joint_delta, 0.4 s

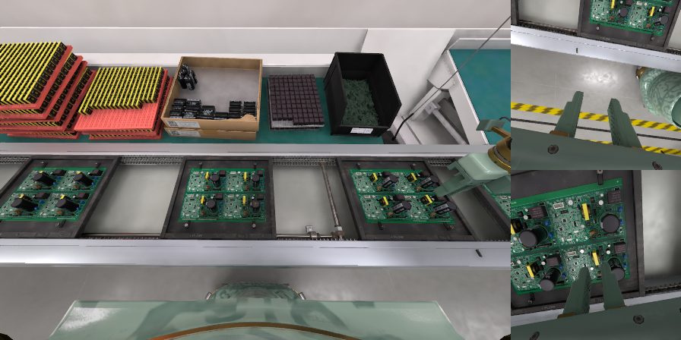R joints 117 95 -104 120 121 -107 56, 392 -461 123, -1 0 -100, 4 -100 0, 15. L joints 82 125 -51 92 157 -136 22, 218 654 322, 1 -1 -100, -7 -100 1, 34. Torso joints 179. Base. Head 0 57. Camera 211 0 496, 54 0 -84, 0 -100 0

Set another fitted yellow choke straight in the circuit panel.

R473498474496441571468491 B500500500
